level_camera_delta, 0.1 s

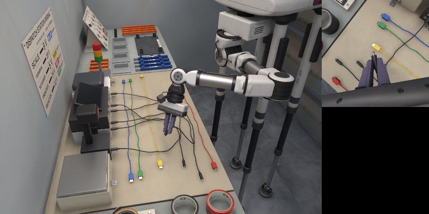R 11 679 806, -23 90 -38, -86 0 52, 10. Base. Camera 1649, -1 57 82, 100 2 0

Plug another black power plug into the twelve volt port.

R458511536500519500490 B500500500
